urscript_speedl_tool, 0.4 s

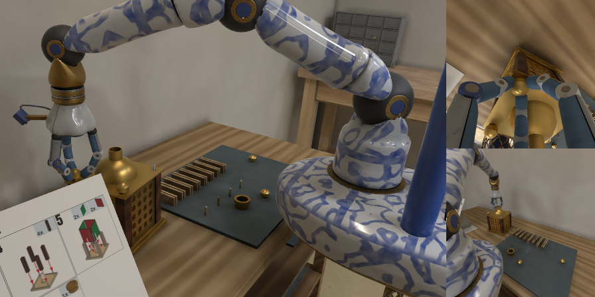R -278 378 729, 0 100 1, 40 0 92, 18, tips 0 -18 146, 15 8 146, -13 9 146. Base. Camera 542, 2 39 92, 100 -6 0

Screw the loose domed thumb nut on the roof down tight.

speedl(in_tool([0.000, -0.002, -0.006, 0.00, 0.00, 0.63]), a=5)
rq_move(249)
set_thumb([0.000, 0.000, 0.000])
set_index([0.000, 0.000, 0.000])
set_middle([-0.003, -0.003, 0.001])
set_base([0.000, 0.000, 0.000])
